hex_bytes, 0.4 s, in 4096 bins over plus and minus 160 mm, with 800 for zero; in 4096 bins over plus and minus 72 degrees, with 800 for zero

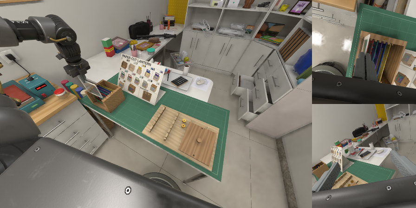R 529 261 131, -27 7 96, 96 15 26, 110. L -452 397 538, -21 97 12, 49 0 87, 1. Base. Head 18 49. Camera 644, 0 76 65, 100 0 0

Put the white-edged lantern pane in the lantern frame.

800800800800800800000726803A05804837801FFF800800800800800
